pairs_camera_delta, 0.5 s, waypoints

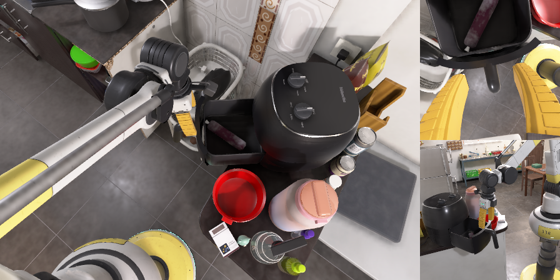R -54 -62 748, 13 36 92, 5 93 -37, 71. Camera 862, 2 -37 -93

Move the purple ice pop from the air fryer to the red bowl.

position x=+102 y=-5 z=+0 rotation rx=-0.5 ry=-7.6 rz=+3.0 grip=-1
